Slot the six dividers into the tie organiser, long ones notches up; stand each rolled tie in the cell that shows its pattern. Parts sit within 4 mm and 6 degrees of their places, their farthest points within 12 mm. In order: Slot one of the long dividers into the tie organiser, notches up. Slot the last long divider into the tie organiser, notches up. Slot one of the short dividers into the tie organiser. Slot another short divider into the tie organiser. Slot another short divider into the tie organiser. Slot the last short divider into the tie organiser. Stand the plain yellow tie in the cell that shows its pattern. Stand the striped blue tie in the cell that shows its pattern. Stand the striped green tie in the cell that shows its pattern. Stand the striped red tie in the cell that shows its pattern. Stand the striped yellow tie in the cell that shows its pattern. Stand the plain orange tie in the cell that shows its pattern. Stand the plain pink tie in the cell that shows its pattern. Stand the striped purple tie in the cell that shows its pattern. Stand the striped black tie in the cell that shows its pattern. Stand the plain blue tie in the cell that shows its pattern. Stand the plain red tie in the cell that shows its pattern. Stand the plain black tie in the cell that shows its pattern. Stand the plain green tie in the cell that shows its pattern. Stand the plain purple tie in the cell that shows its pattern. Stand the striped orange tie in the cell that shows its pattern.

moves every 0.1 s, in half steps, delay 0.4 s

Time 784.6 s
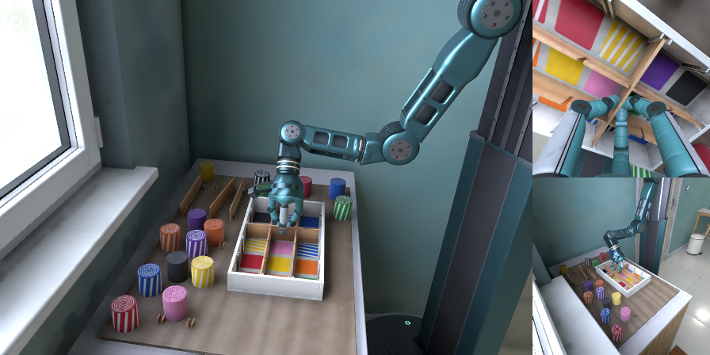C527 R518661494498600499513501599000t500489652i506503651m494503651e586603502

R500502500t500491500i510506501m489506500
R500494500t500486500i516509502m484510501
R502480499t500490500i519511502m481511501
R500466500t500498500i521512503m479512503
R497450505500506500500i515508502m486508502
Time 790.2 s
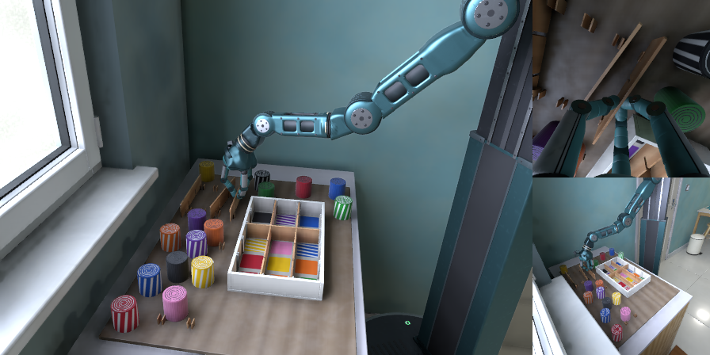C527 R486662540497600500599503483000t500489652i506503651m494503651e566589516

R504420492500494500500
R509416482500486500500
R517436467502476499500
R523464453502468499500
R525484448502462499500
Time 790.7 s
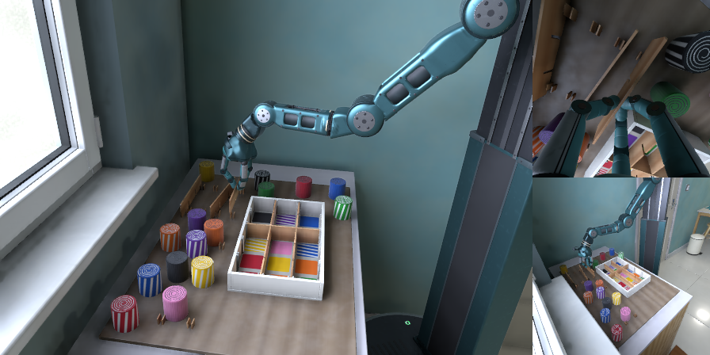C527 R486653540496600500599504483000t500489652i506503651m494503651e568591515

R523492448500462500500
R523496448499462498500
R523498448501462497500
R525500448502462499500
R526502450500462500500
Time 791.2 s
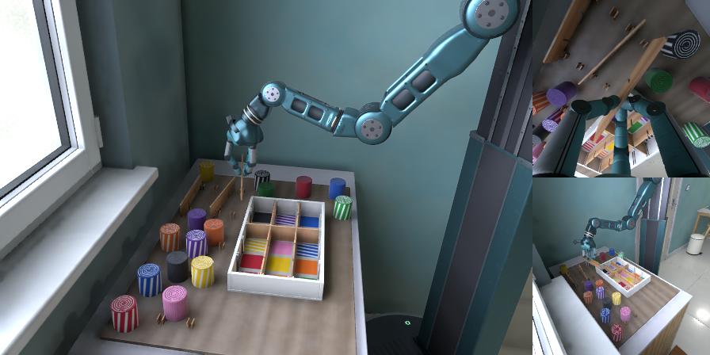C527 R490639531495600501600505506000t500489652i506503651m495503651e573595512

R526504450500462500500
R523504448500462500500
R525504448500462500500
R524504450500462500500
R524506450501462502500
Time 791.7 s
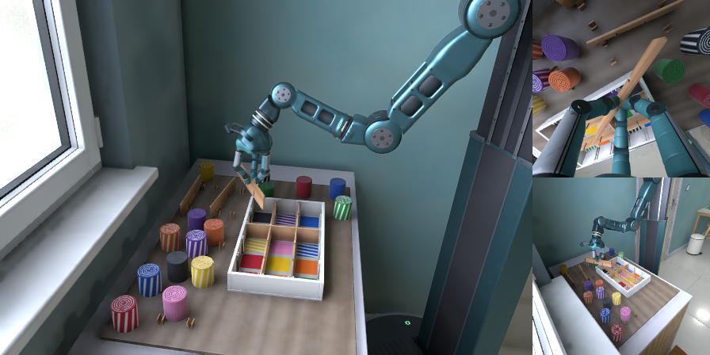C527 R497639517495600501592504540000t500489652i506503651m495503651e578598508

R524508450501464502500
R525508448500464500500
R525508448500462500500
R525508448500462500500
R524508450500462500500
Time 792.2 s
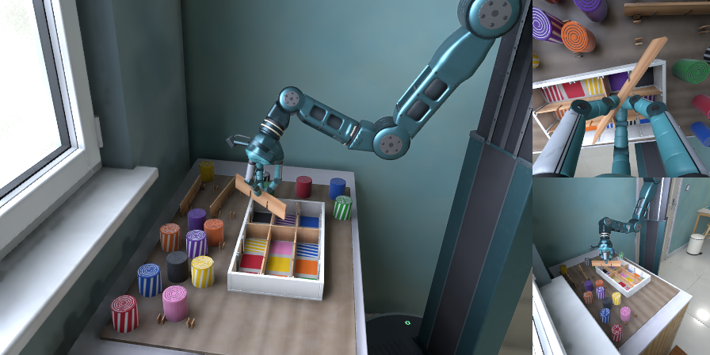C527 R503640504494600500572504569000t500489652i506503651m495503651e582601504

R524508450501462502500
R524508450501462502500
R524508452500464500500
R521506455500468500500
R515504468500476500500t500528481i468482469m532481469
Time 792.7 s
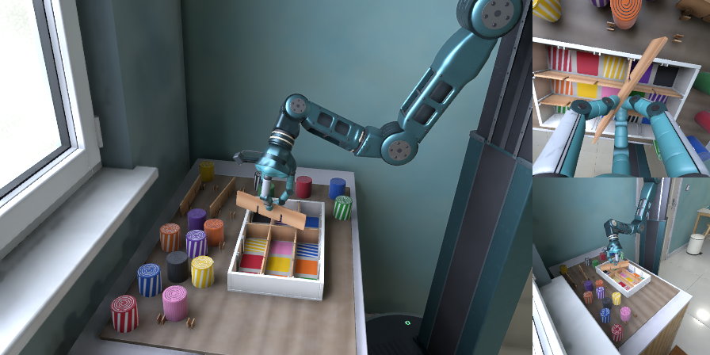C527 R510642490493600499545504589000t500489652i506503651m495503651e585603500

R510504480498484501500
R505508490
R503514497
R500510500
hold
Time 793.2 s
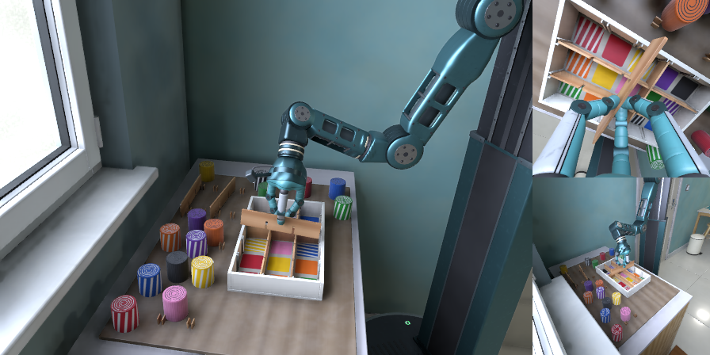C527 R515644479493600498516503599000t500489652i506503651m494503651e586603497

hold
hold
R500506500504500499500
R499512498505500496500
R499518498
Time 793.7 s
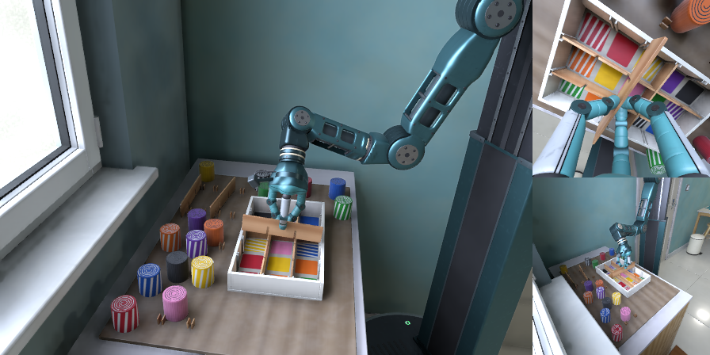C527 R516646477493600497513504599000t500489652i506503651m494503651e587604497

R500520500
R500522500501500496500
R498524501499500492500
R496520501499500490500
R496518501499500492500
hold
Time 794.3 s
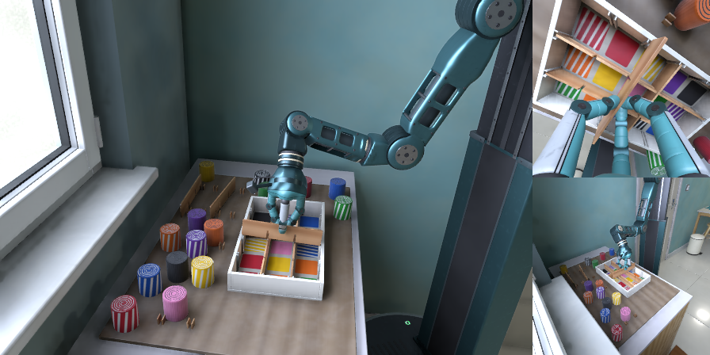C527 R516649477495600499513502599000t500489652i506503651m494503651e586603496

hold
hold
R500500500
hold
R500502500
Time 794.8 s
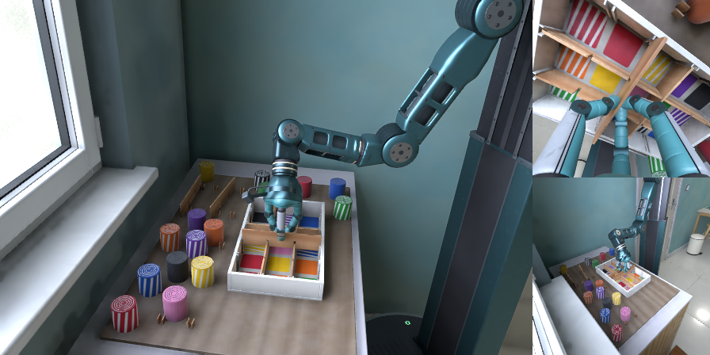C527 R515654477501600499513501599000t500489652i506503651m494503651e583602496

R500512500
R500524500
R500530500
R500530500
R500522500
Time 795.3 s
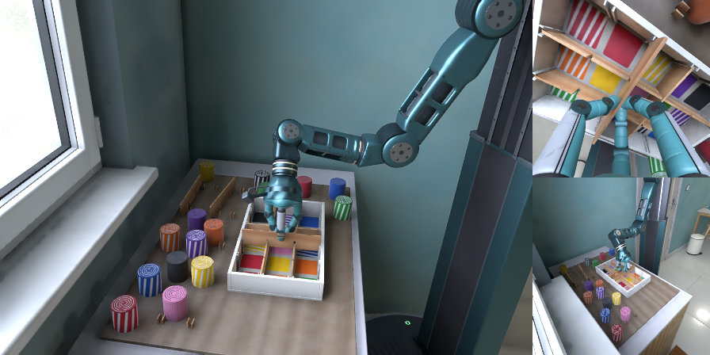C527 R515655477501600499513501599000t500489652i506503651m494503651e583602496

R500514500
hold
Ri469482470m532482470
hold
hold
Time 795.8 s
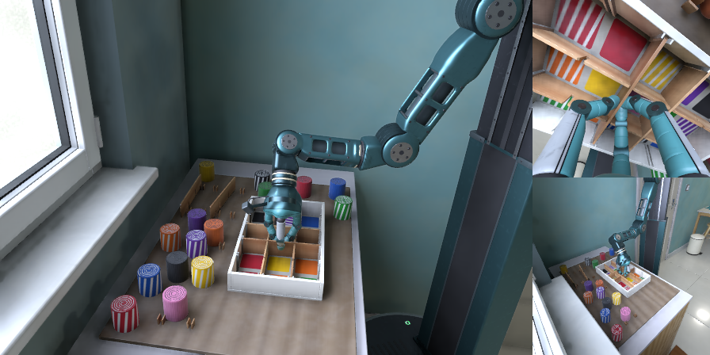C527 R515661477501600499513501599000t500489652i505503651m495503651e583602496

R500506500t500515492i482490487m518490487
R500508500t500501500i499500500m501500500
Rt500499500i501500500m499500500
R500508500499500498500t500499500i501501500m499501500
Rt500499499i501501499m499501499
R500506500t500498500i502501500m498501500
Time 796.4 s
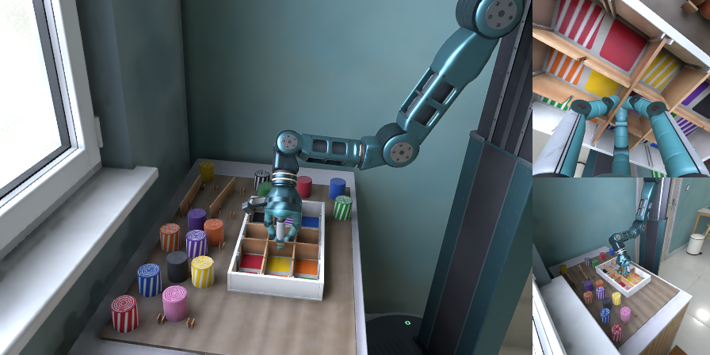C527 R515661477501600499513501599000t500489652i506503651m494503651e583602496

R500500500t500491500i511506501m489506500
R502494499t500485500i516509501m484509500
R502482499t500490500i519511502m482511501
R501468497t500498500i520512503m480511503
R501446491i513508503m486508503
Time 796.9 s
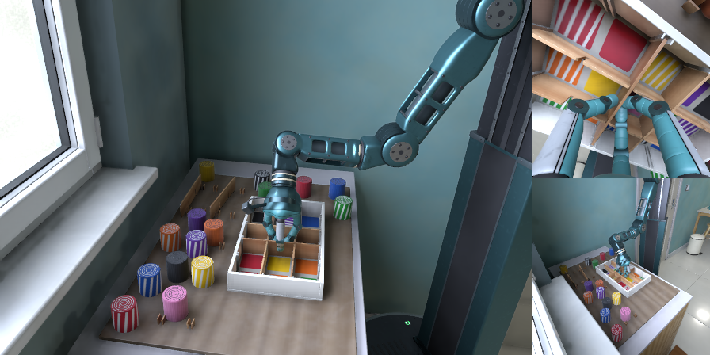C527 R515662477501600498513502599005t500486652i507504650m492505651e583602497

R503424478i503501502m496502502
R510428446i495497501m504498501
R515446415500498500500i493496500m507496500
R517464398
R517476391501498502500m503498500
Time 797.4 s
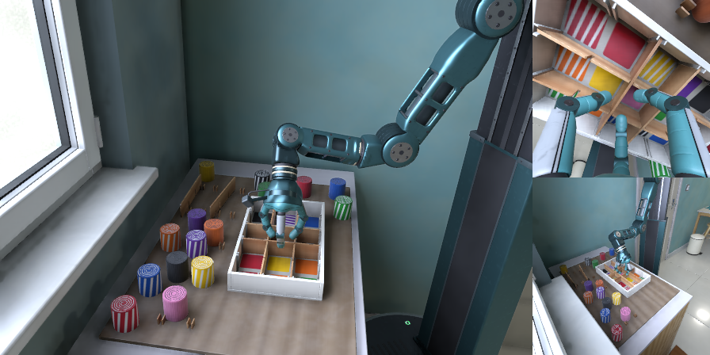C527 R515655476501600498513502599042t500475652i527516652m473516652e583602496

R519488391m502499500
R519494391500498500500
R520496393500496500500
R517498391
R519502391500498500500
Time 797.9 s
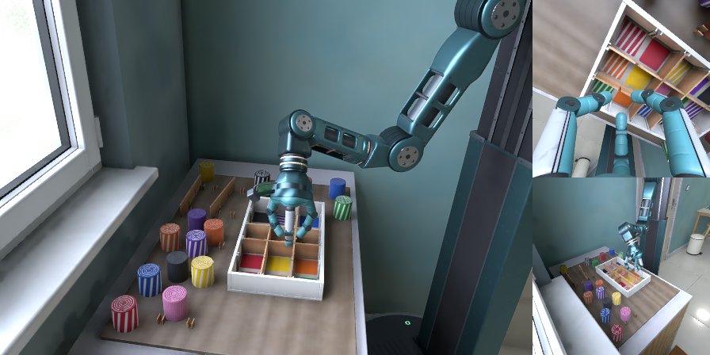C527 R519642455501600499512501599034t500475652i522513653m478513652e583601488

R517502391500498500500
R517500396
R516500407499498503500
R513500431
R509500455
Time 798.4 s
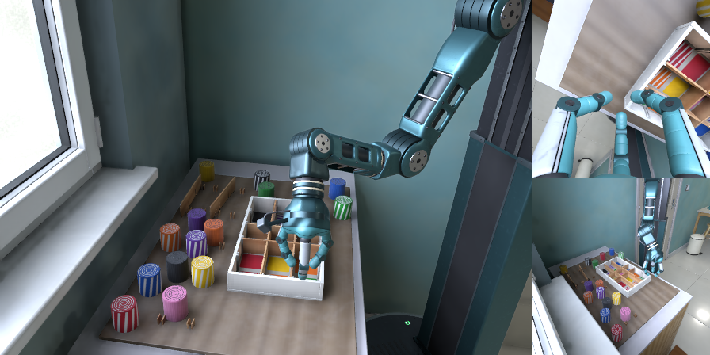C527 R524641427501600500510500600033t500476652i522512653m479512652e581598476

R504500480
hold
hold
hold
R500500500
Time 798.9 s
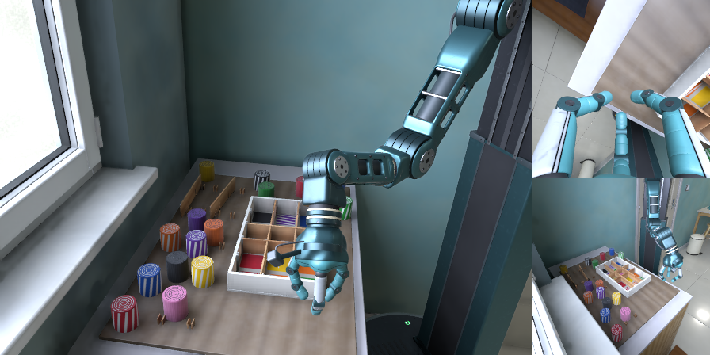C527 R528641405500600500508500600033t500476652i522512653m479512652e580593465

hold
B500500497
B500500491
B500500481
R499500503 B500500470
B500500460
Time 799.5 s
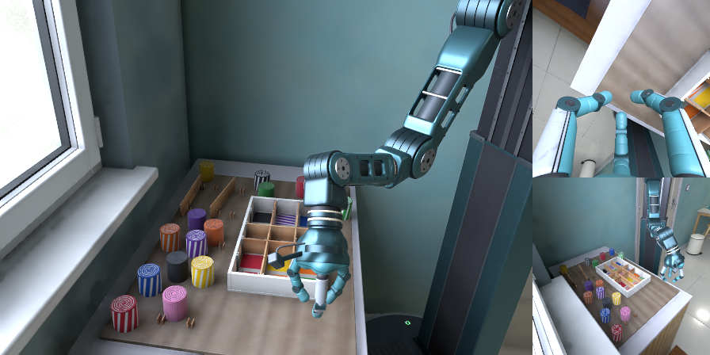C527 R528641405500600500508500600033t500476652i522512653m479512652e580593464

B499500451
R499500503 B499500443
B499500435
B500500429
B500500425
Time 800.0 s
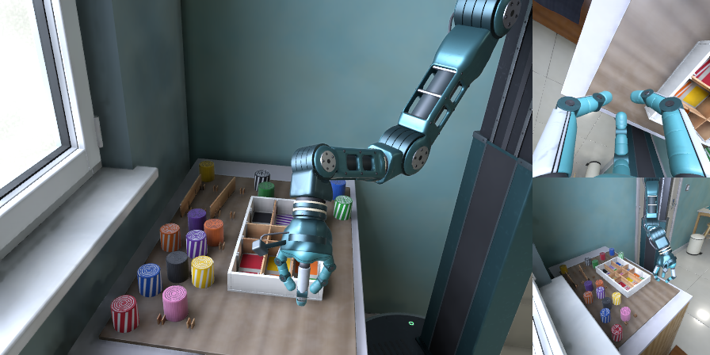C527 R520641414500600500516500599033t500476652i522512653m479512652e577593469

R498500501 B500500421
B499500418
R501498502 B499500416
B499500416
B499500417
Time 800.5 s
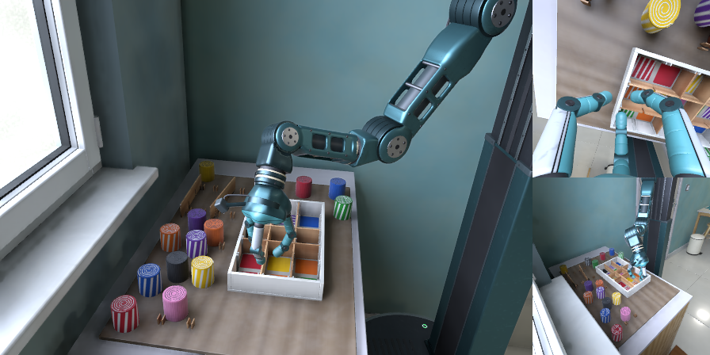C527 R503641445500600500539500592033t500476652i522512653m479512652e571593485

B499500420
B499500425
B499500430
R499500498 B499500436
B500500442
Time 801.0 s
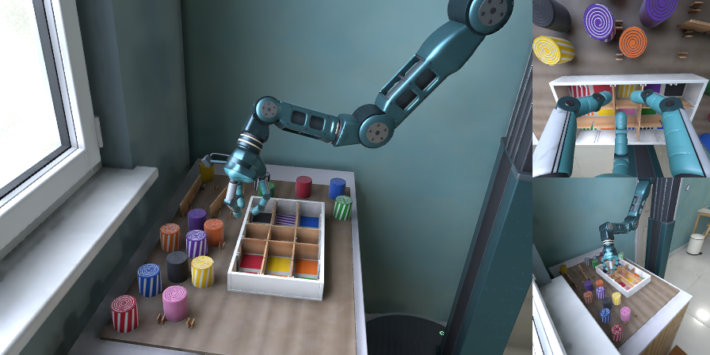C527 R492641488500600500565500576033t500476652i522512653m479512652e569593506

B500500451
R499500498 B500500460
B499500470
B499500480
R501500497 B500500490
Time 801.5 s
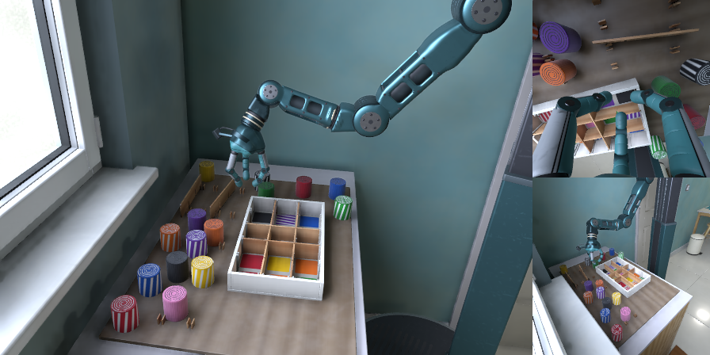C527 R493641525500600500582500557033t500476652i522512653m479512652e572593523

R501500496
hold
R498500501
hold
hold
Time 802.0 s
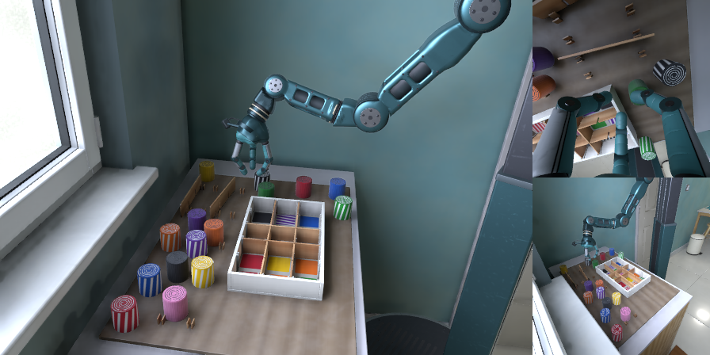C527 R496641539500600500587500549033t500476652i522512653m479512652e574593530

R492490501499504503500
R478480503499508503500
R460464507497514505500
R444450508496518508500
R431438508497522509500
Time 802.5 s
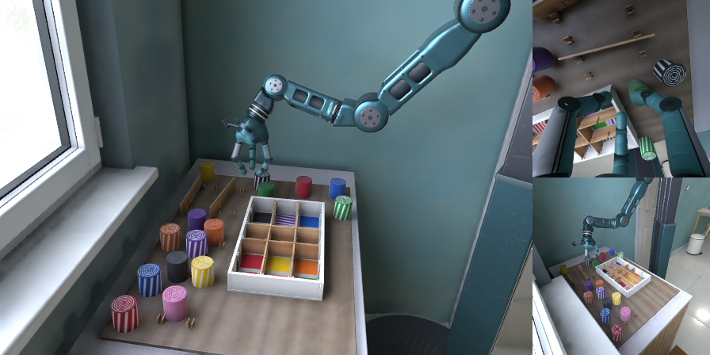C527 R496641539500600500587500549033t500476652i522512653m479512652e574593529

R425432509497526509500
R423428510497528511500
R423428510497526511500
R423430510497526511500
R423432510497526511500
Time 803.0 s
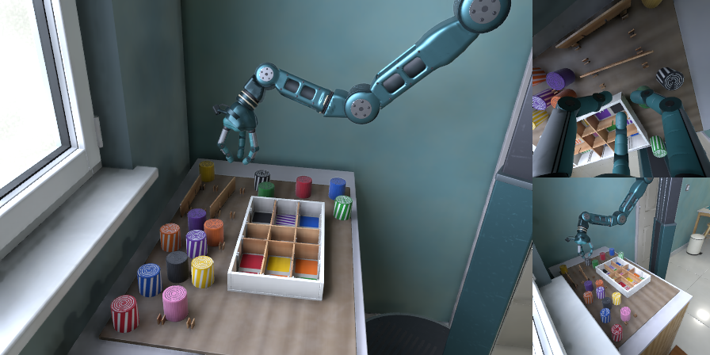C527 R484631540494600498593506537033t500476652i522512653m479512652e566586531

R429436508499526511500
R437440508501522510500
R453456505501516508500
R470472504500510506500
R486488502
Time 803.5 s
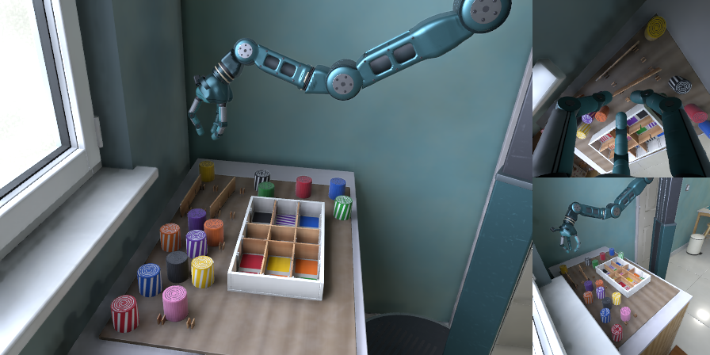C527 R464612543485599498598516513033t500476652i522512653m479512652e553570532

R496496501501502502500
R501500502
hold
hold
hold
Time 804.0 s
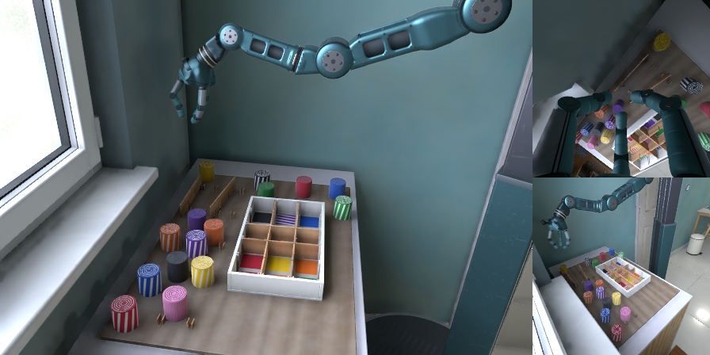C527 R453602544479598500598521500033t500476652i522512653m479512652e546558531

R500502500
R500510500e500510500
R500522500e500522500
R500534500e500536500
R500542500e500544500
R500550500e500548500
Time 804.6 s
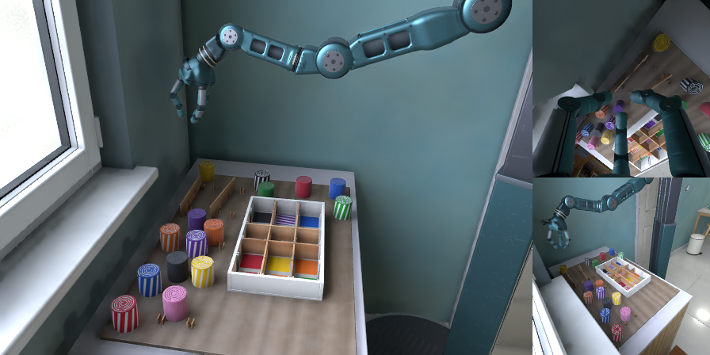C527 R452603544478598500598522500033t500476652i522512653m479512652e546558531

R500558500e502548499
R500554500e502546499
R500546500e500544500
R500540500e500544500
R500542500e500544500
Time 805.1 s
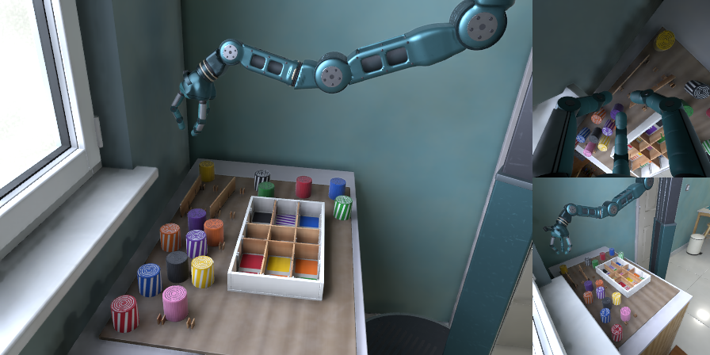C527 R452613544478598500598522500033t500476652i522512653m479512652e546568531

R500544500e500544500
R500540500e500544500
R500544500e500544500
R500542500e500542500
R500542500e500542500
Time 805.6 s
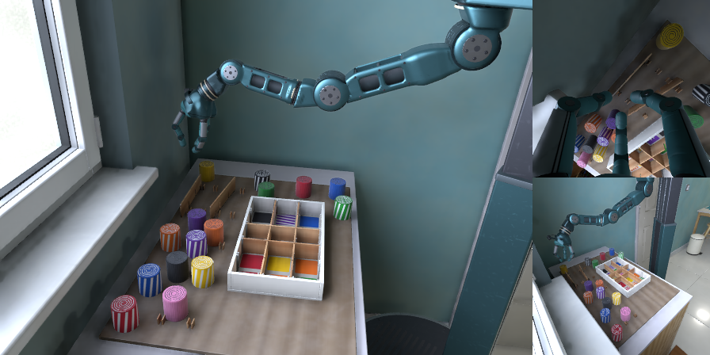C527 R453626544479598500598521500033t500476652i522512653m479512652e547580531

R500542500e500544500
R501542502e500544500
R501542502e500544500
R500542500e500544500
R500544500e500544500
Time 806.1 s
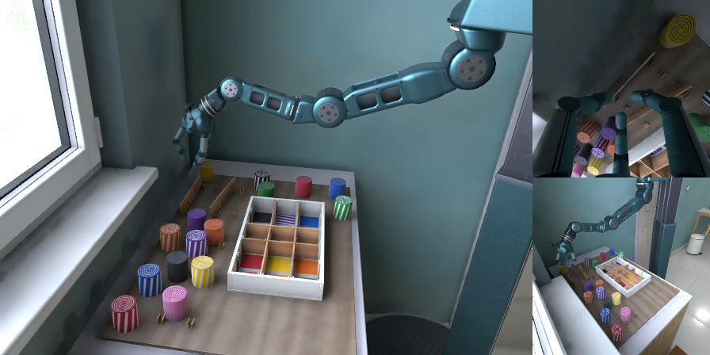C527 R452637544478598500598522500033t500476652i522512653m479512652e546591531

R500540500e500544500
R500530500e498540501
R500516500e500526500
hold
hold
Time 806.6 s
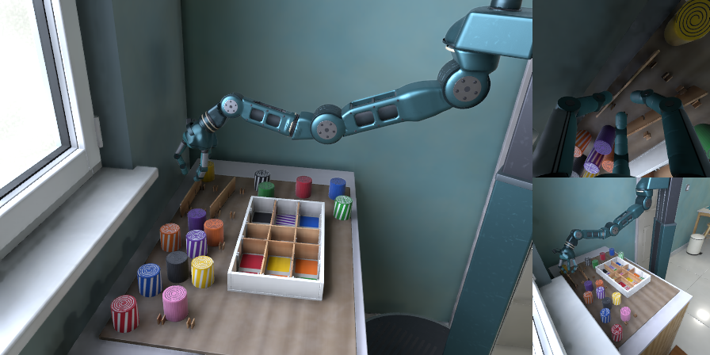C527 R453649544479598500598521500033t500476652i522512653m479512652e546603531

R502502499
hold
hold
R496520501t500502501i497498500m503498500
R494536500t500504500i495497500m504498500
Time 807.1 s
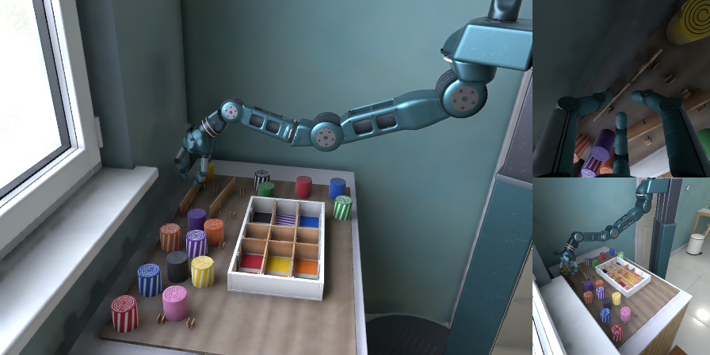C527 R452652544478598500598522500033t500476652i522512653m479512652e546608531

R494544500t500505500i495497500m504497500
R492540501t500505500i495497500m504497500
R494532500t500505500i495497500m504497500
R496520499t500505500i495497500m505497500
Rt500505500i495497500m505497500
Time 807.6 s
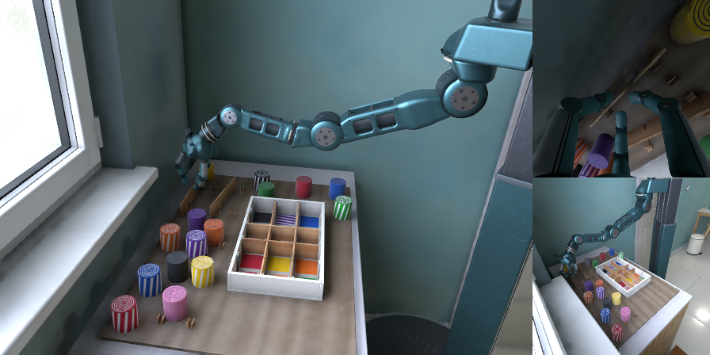C527 R452657544479598500598521500026t500478652i518511653m482511653e546608531

R500504500t500505500i495497500m505497500
Rt500499500i494497499m505497500
Rt500499500i493496499m505497500
Ri493496499m505497500
Rt500507497i492496495m507496496
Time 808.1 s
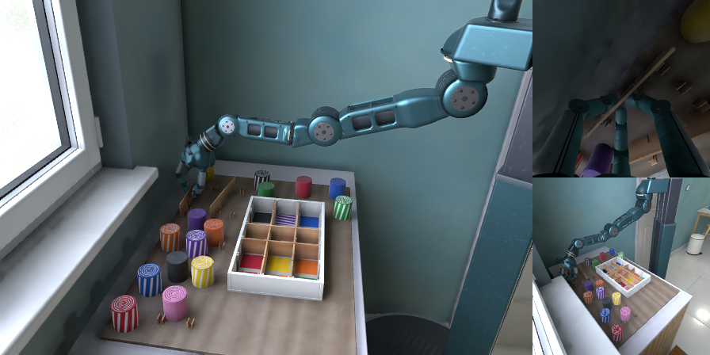C527 R451663544479598500598521500011t500486653i512507653m488507653e545604531

Rt500518491i479488484m520489485
Rt500527483i469482471m530483472
Rt500528481i466481467m532481468
hold
R500498500t500527482
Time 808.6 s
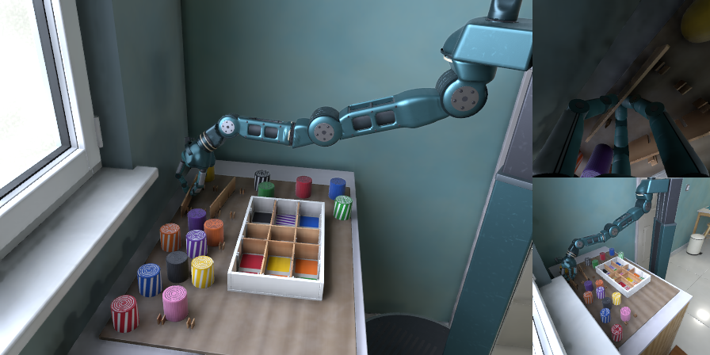C527 R451663544479598500598521500002t500487652i507504653m494503652e545604531

R500488500e498486501
R500472500e498470501
R500458500e498456501
R502456499e500456500
R502464499e500462500
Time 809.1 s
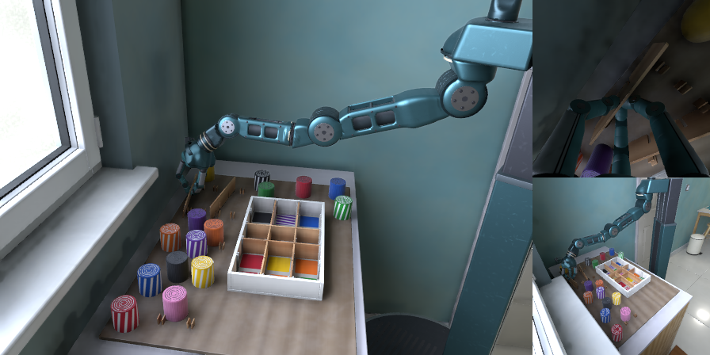C527 R451663544479598500598521500000t500489651i506503652m495503651e545604531

R502482499e498480501
R500496500e496496501
hold
hold
hold
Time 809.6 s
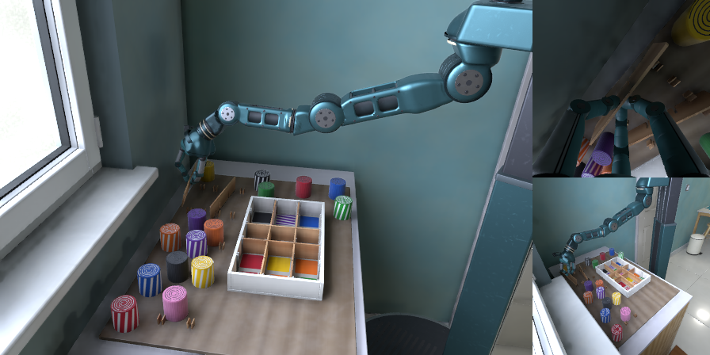C527 R451653544478598500598522500000t500489651i506503652m495503651e545595531

R500486500
R502474499500498500500
R506456494499496498500
R515446482499492498500
R531450459501480497500
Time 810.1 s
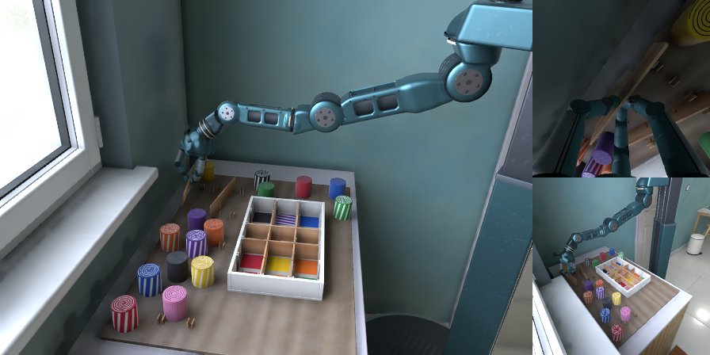C527 R451653544479598500598521500000t500489651i506503652m495503651e545594531

R549466436501468496500
R556478425503464495500
R557488423503462495500
R557494423503462495500
R557498423503462495500
